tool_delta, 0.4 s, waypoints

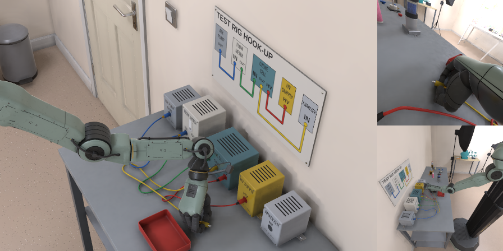R 57 1365 1028, 23 97 -13, -49 0 -87, 0, tips 22 41 127, 26 68 129, 8 51 86, -13 48 76. Base. Camera 1366, 0 67 74, 100 -1 0

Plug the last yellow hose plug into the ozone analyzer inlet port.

R523501448500508500500t502510497i500490496m500500494r500501495 B500500500
